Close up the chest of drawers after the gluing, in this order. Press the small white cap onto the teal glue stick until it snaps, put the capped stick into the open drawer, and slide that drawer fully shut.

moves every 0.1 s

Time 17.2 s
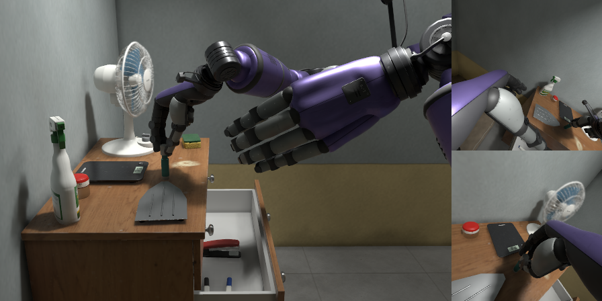C518 R454602584480598495435491575011t527564717i543601720m511602719r483576597l461574588e585564638 L527551474455550574579483559168t526518716i537318718m507317719r478316713l451319680e629596367

R502503502
R503502501
hold
R501503500
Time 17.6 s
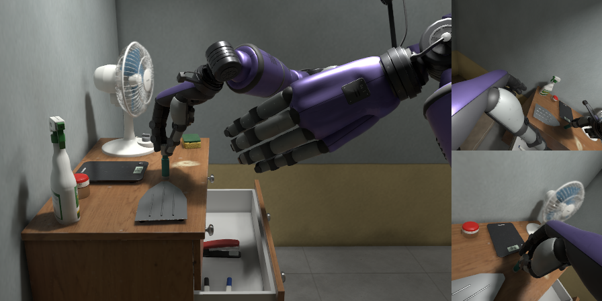C518 R455602584480598495435491575011t527564717i543601720m511602719r483576597l461574588e585564639 L526551474455550574579483559168t526518716i537318718m507317719r478316713l451319680e629596367

R501503500
R502504500
hold
R503502501
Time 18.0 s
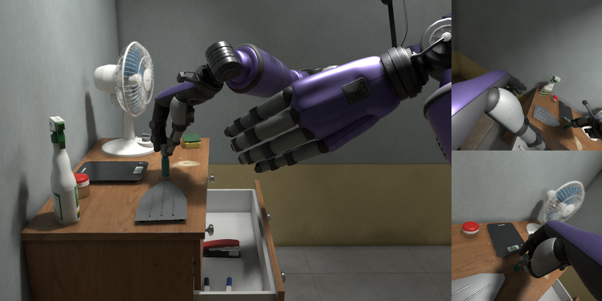C518 R455602584480598495435491575011t527564717i543601720m511602719r483576597l461574588e585564639 L527551474455550574579483559168t526518716i537318718m507317719r478316713l451319680e629596367

hold
R503502500
R502501498
hold
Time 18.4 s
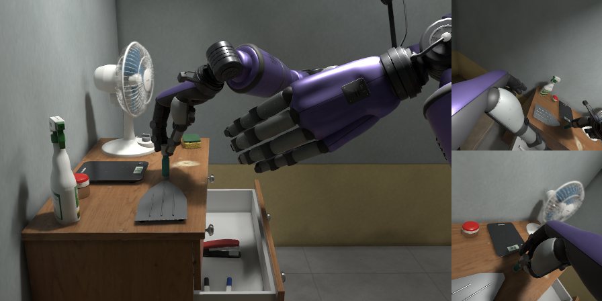C518 R455602584480598495435491575011t527564717i543601720m511602719r483576597l461574588e585565639 L526551474455550574579483559168t526518716i537318718m507317719r478316713l451319680e629596367

R501500499
R501499499
R501500498
R501501499t504528490i496484494
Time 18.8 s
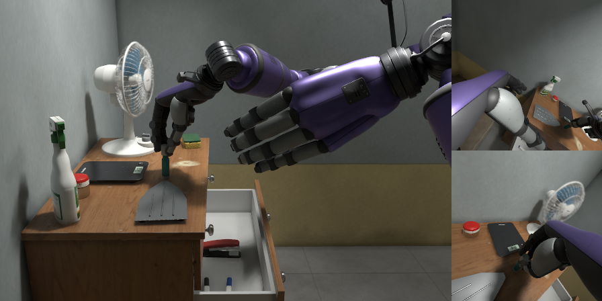C518 R455602583480598495435491575011t527564717i543601720m511602719r483576597l461574588e585564638 L526551474455550574579483559168t526518716i537318718m507317719r478316713l451319680e629596367

R501502500t503522493i496487496m500489496
R501503501t504525491i496486495m500488495
Rt504529490i496484494m499486494
Rt504530489i496483493
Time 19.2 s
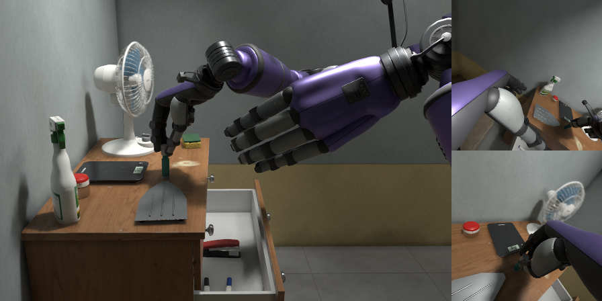C518 R455602583480598495435491575011t527564717i543601720m510602719r483576597l461574588e585564638 L526551474455550574579483559168t526518716i537318718m507317719r478316713l451319680e629596367

R500501499i496483494
hold
hold
R500500500
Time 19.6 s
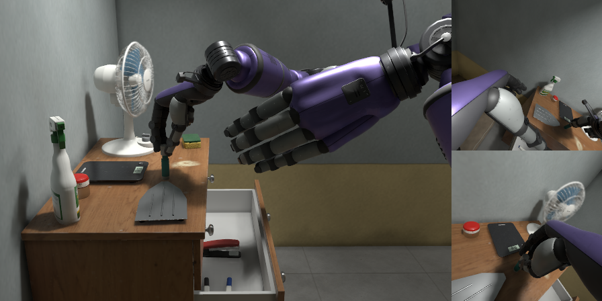C518 R455602583480598495435491575011t527565717i543601720m510602718r483576597l461574588e585564638 L526551474455550574579483559168t526518716i537318718m507317719r478316713l451319680e629596367

R500500501
R500499501
R500498501
R501500501t503528490i496484494
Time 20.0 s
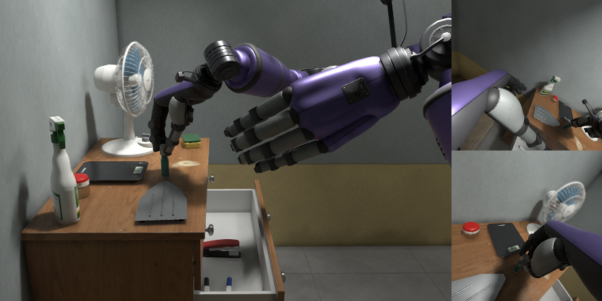C518 R454602583481598495435491575011t527564717i543601720m510602718r483576597l461574588e584564638 L526551474455550574579483559168t526518716i537318718m507317719r478316713l451319680e629596367

R501501501t503521493i497487496m500490496
R501502500t503522493
R501503500t503525491i496485495m500488495
Rt503528490i496484494m500486494
R502503500t503530489i496483494
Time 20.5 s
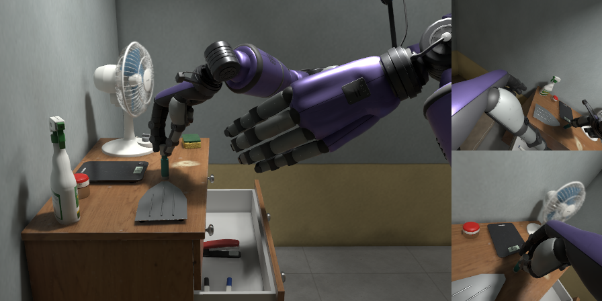C518 R454602583480598495435491575011t527564717i543601720m510602718r483576597l461574588e585564638 L526551474455550574579483559168t526518716i537318718m507317719r478316713l451319680e629596367

R502502501
R501501502
R500502501
hold
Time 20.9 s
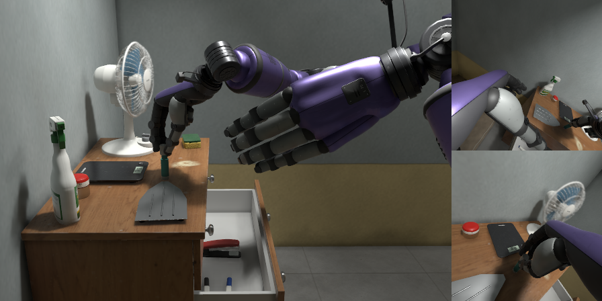C518 R454602584480598495435491575011t527564717i543601720m510602718r483576597l461574588e585564638 L526551474455550574579483559168t526518716i537318718m507317719r478316713l451319680e629596367

R501503500
hold
R502504500
R502503502
R502502502
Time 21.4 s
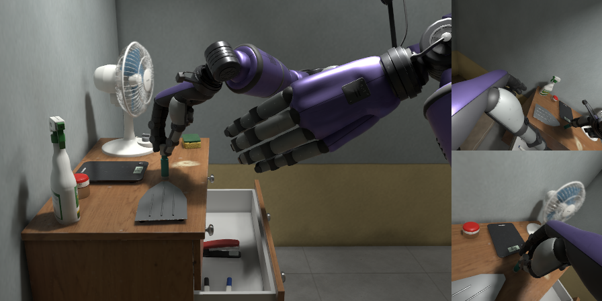C518 R454602584480598495435491575011t527564717i543601720m510602718r483576597l461574588e585564638 L527551474455550574579483559168t526518716i537318718m507317719r478316713l451319680e629596367

R501502501
R501503500
hold
R501504500
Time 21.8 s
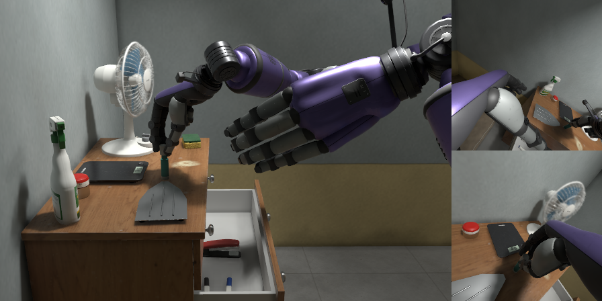C518 R454602584480598495435491575011t527564717i543601720m510602718r483576597l461574588e585564638 L526551474455550574579483559168t526518716i537318718m507317719r478316713l451319680e629596367

R502504501
R503503502
R502502502
R501503501
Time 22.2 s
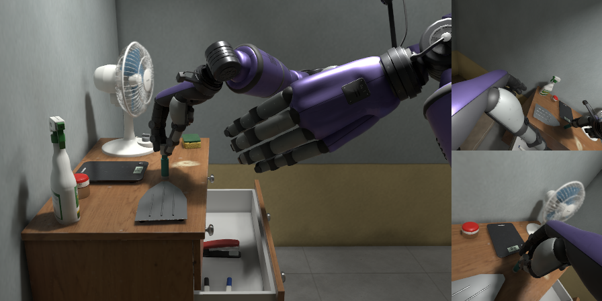C518 R454602584480598495435491575011t527564717i543601720m510602718r483576597l461574588e585565638 L526551474455550574579483559168t526518716i537318718m507317719r478316713l451319680e629596367

hold
hold
hold
hold
R503502502
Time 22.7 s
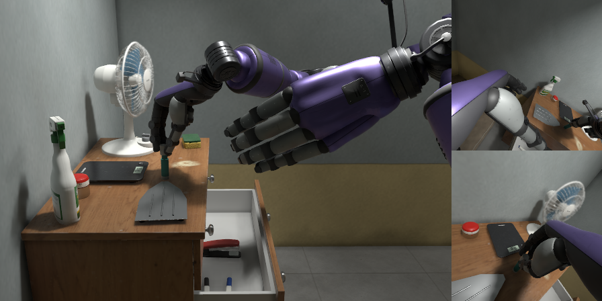C518 R454602584480598495435491575011t527564717i543601720m510602718r483576597l461574588e585565638 L526551474455550574579483559168t526518716i537318718m507317719r478316713l451319680e629596367

R505502502
hold
R503501499
hold
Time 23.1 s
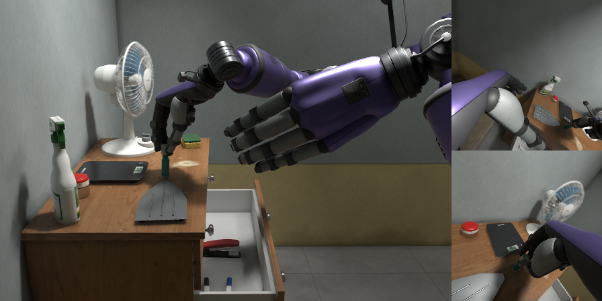C518 R455602584480598495435491575011t527564717i543601720m510602718r483576597l461574588e585565639 L526551474455550574579483559168t526518716i537318718m507317719r478316713l451319680e629596367

R502500499
R502499498
R502500498
R501502500t503528490i496484494
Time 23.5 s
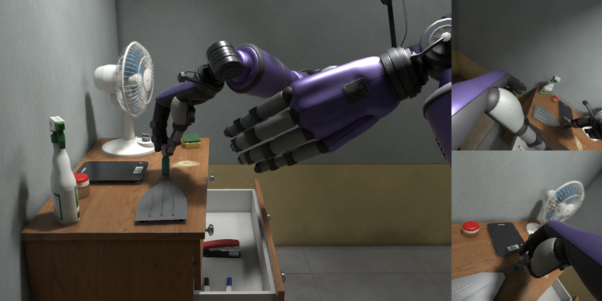C518 R455602584480598495435491575011t527564717i543601720m510602718r483576597l461574588e585565638 L526551474455550574579483559168t526518716i537318718m507317719r478316713l451319680e629596367

R501502501t502522493i496487496m500489495
R501503501t503525491i496486495m500488494
R501503501t503528490i496484494m500486494
R502502500t503530489
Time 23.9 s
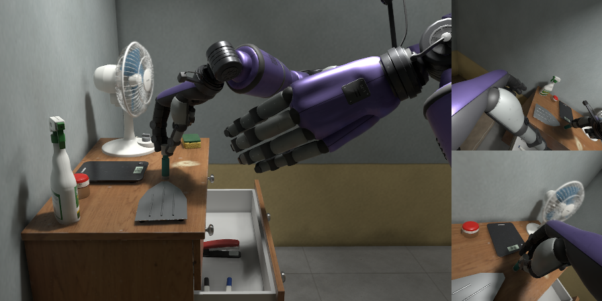C518 R455602584480598495435491575011t527564717i543601720m511602718r483576597l461574588e585565639 L526551474455550574579483559168t526518716i537318718m507317719r478316713l451319680e629596367

R502501499i496483494
R501501498
R500500498m499485493
R500500499
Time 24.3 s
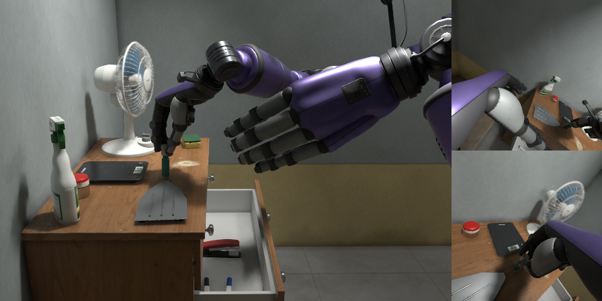C518 R455602583480598495435491575011t527564717i543601720m510602718r483576597l461574588e585565638 L526551474455550574579483559168t526518716i537318718m507317719r478316713l451319680e629596367

hold
R500499499
R499499499
R500500500t503528490i496485494m500487494
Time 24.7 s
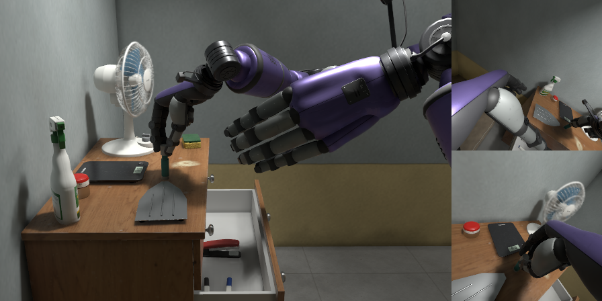C518 R455602583481598495435491575011t527564717i543601720m510602718r483576597l461574588e585565637 L526551474455550574579483559168t526518716i537318718m507317719r478316713l451319680e629596367

R502501500t502521493i496488496m500490496
R502502500t502524492i496487495m500489495
R502502500t503527491i496485495m500487495
R501503501t503530489i496483494m500486494
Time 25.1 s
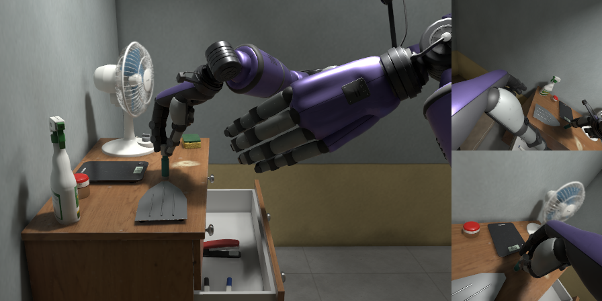C518 R455602583480598495435491575012t527564717i542602720m510602718r483576597l461574588e585565637 L526551474455550574579483559168t526518716i537318718m507317719r478316713l451319680e629596367

R501502500
R500501500
hold
R500501500
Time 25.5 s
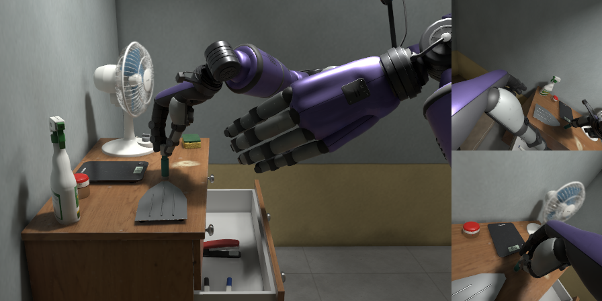C518 R454602583480598495435491575011t527564717i542602720m510602718r483576597l461574588e585565637 L526551474455550574579483559168t526518716i537318718m507317719r478316713l451319680e629596367

R500500501
hold
R501499501
R501498502
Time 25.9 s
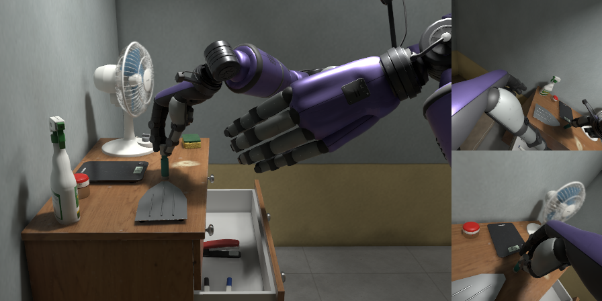C518 R454602584481598495435491575011t527564717i542602720m510602718r483576597l461574588e585565637 L526551474455550574579483559168t526518716i537318718m507317719r478316713l451319680e629596367

R501500502t502528490i497484494
R501501500t502521493i497487496m500489496
R502502500t502522493
R502503500t502525491i497486495m500488494
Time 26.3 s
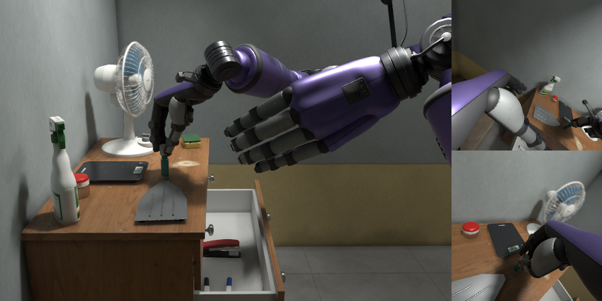C518 R454602584480598495435491575012t527564717i542602720m510602719r483576597l461574588e585565637 L526551474455550574579483559168t526518716i537318718m507317719r478316713l451319680e629596367

R501503500t502528490i496484494m500486493
Rt502530489i496483494m500485493
R502502501
R502501501
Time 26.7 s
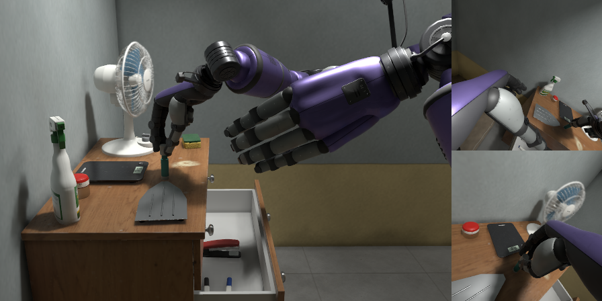C518 R454602584480598495435491575011t527564717i543601720m511602718r483576597l461574588e585565638 L526551474455550574579483559168t526518716i537318718m507317719r478316713l451319680e629596367

hold
R501502500
R501503500
hold
R502503501
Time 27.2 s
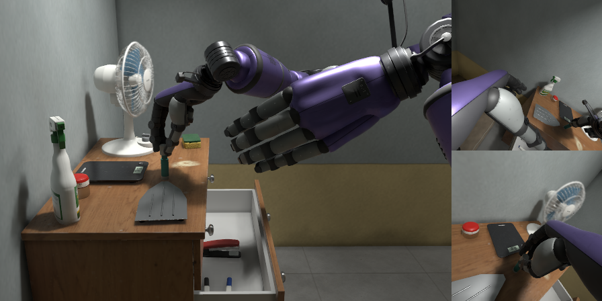C518 R454602584480598495435491575011t527564717i543601720m511602718r483576597l461574588e585565637 L527551474455550574579483559168t526518716i537318718m507317719r478316713l451319680e629596367

R503502502
R502502501
hold
R501503500
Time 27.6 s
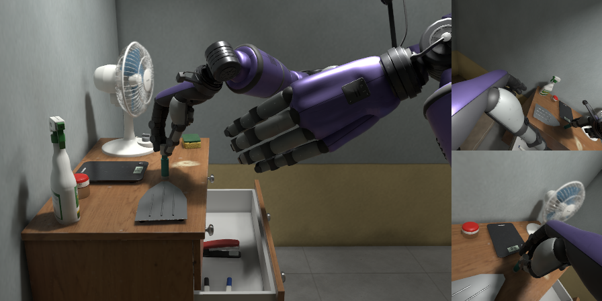C518 R454602584480598495435491575011t527564717i543601720m511602718r483576597l461574588e585565638 L526551474455550574579483559168t526518716i537318718m507317719r478316713l451319680e629596367

hold
R502504501
R503503501
R504502500
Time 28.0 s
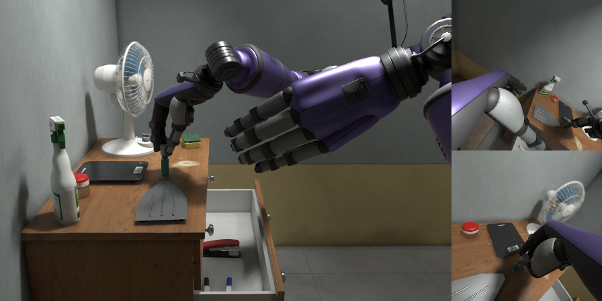C518 R455602584480598495435491575011t527564717i543601720m511602718r483576597l461574588e585565638 L526551474455550574579483559168t526518716i537318718m507317719r478316713l451319680e629596367

hold
R502501500
R501500499
R500501499
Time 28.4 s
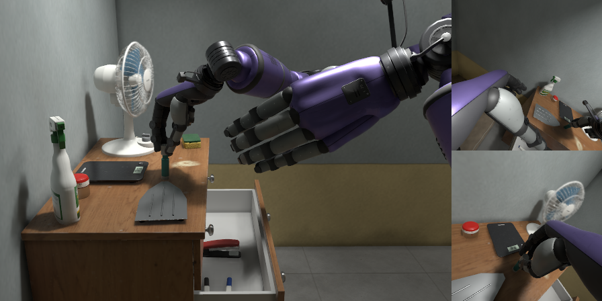C518 R455602584480598495435491575011t527564717i543601720m511602718r483576597l461574588e585565638 L526551474455550574579483559168t526518716i537318718m507317719r478316713l451319680e629596367

R500500499
R501499500
R502500500
R502499500
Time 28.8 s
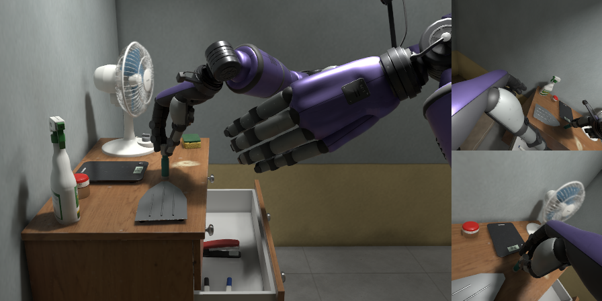C518 R455602584480598495435491575011t527564717i543601720m511602718r483576597l461574588e585565638 L526551474455550574579483559168t526518716i537318718m507317719r478316713l451319680e629596367

Rt502527490i496486495m499487494
R500500500t502527491
R500501500t502521493i497488496m500490496
R501502500t502524492i497487496m500488495
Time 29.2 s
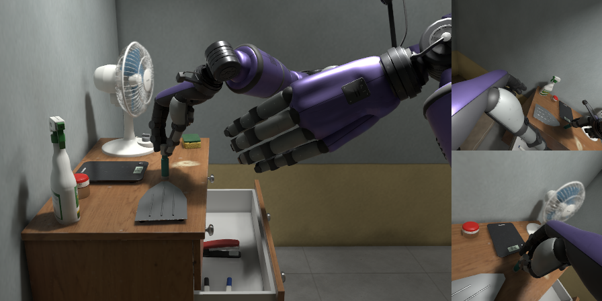C518 R455602584480598495435491575012t527564717i542602720m510602718r483576597l461574588e585565637 L526551474455550574579483559168t526518716i537318718m507317719r478316713l451319680e629596367

R502502500t502527490i497485495m500487494
R502503500t503530489i496484494m499485493
R502502500
R502501500
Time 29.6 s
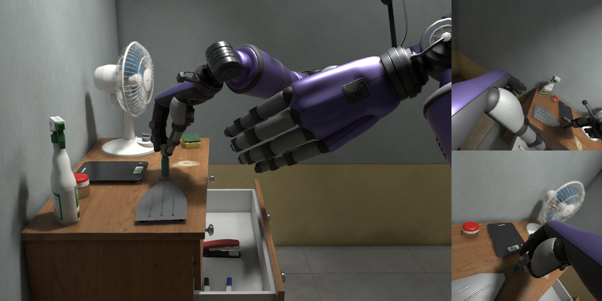C518 R455602584480598495435491575011t527565717i542602720m510602718r483576597l461574588e585565638 L526551474455550574579483559168t526518716i537318718m507317719r478316713l451319680e629596367

hold
R501500500
hold
R501500501
R501499500
R501498500
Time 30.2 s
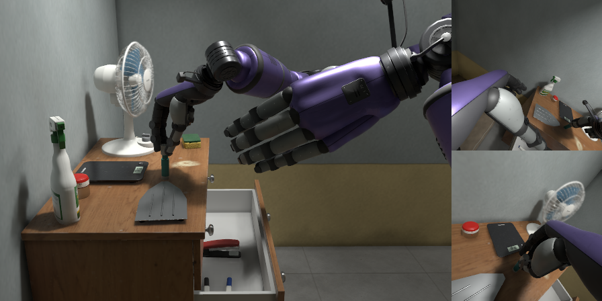C518 R455602584480598495435491575011t527564717i542602720m510602718r483576597l461574588e585565638 L526551474455550574579483559168t526518716i537318718m507317719r478316713l451319680e629596367

R501500500t502528490i497485495m500487494
R501501500t501521493i497488496m501490496
R501502500
R502503500t502524492i497487496m500488495
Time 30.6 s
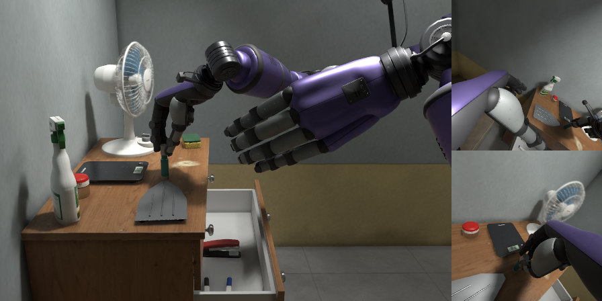C518 R455602584480598495435491575012t527564717i542602720m511602718r483576597l461574588e585566637 L526551474455550574579483559168t526518716i537318718m507317719r478316713l451319680e629596367

Rt502527490i497485495m499487494
Rt502530489i496484494m499485493
hold
hold
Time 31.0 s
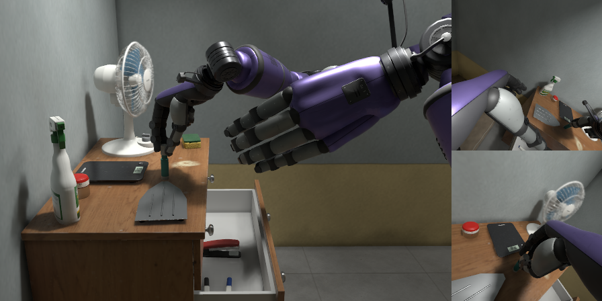C518 R455602584480598495435491575011t526565717i542601720m510602718r483576597l461574588e585566638 L526551474455550574579483559168t526518716i537318718m507317719r478316713l451319680e629596367

R501501500
R501499500
R500499499502500498500
R499499498503500497500
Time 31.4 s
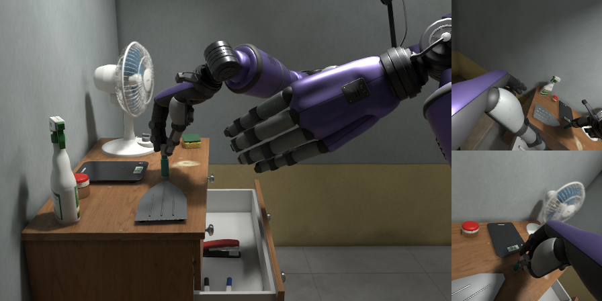C518 R454602584482598496434491575011t526564717i542601720m510602718r483576597l461574588e585565637 L526551474455550574579483559168t526518716i537318718m507317719r478316713l451319680e629596367

R499499497502500497500t502527490i497486495m500487494
Rt502524492i497487496m500488495
Rt502527490i497486495m500487494
Rt503530489i497484494m500485493
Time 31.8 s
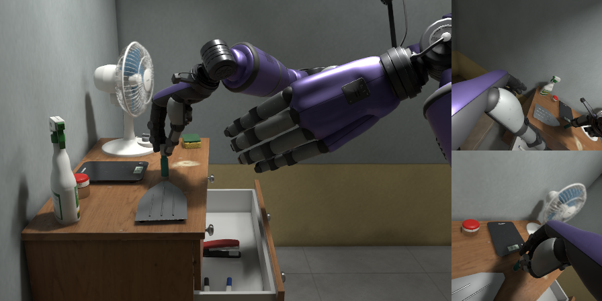C518 R454602583484599497434491575011t526564717i542601720m510602718r483576597l461574588e583563634 L526551474455550574579483559168t526518716i537318718m507317719r478316713l451319680e629596367

hold
R501498500i496485495m500485494
R501496501
Rt502527490i496486495m500487494
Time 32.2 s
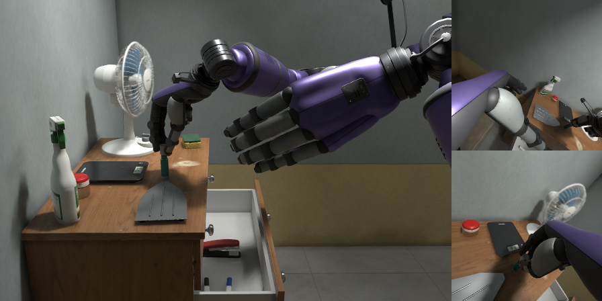C518 R454602583484599497434491575011t526565717i543602720m510602719r483576597l461574588e583563634 L526551474455550574579483559168t526518716i537318718m507317719r478316713l451319680e629596367

Rt502520493i497489496m500489495
hold
hold
R502500500t502521493
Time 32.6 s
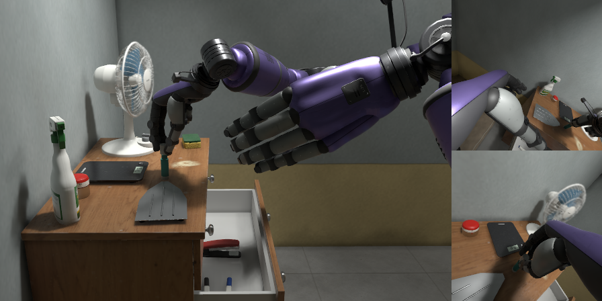C518 R454602583484599497434491575012t527564717i542602720m510602718r483576597l461574588e583563634 L526551474455550574579483559168t526518716i537318718m507317719r478316713l451319680e629596367

R502502500
R501503500
R501504500
R501505500t502524492i497487496m500488495
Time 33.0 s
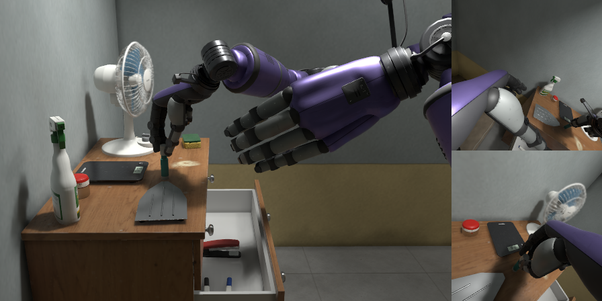C518 R454602583483599497434491575012t527564717i542601720m510602718r483576597l461574588e584563634 L527551474455550574579483559168t526518716i537318718m507317719r478316713l451319680e629596367

R502507500t502528490i497486495m500487494
R501509500t503531489i497485495m500486494
R501511500
R501513500
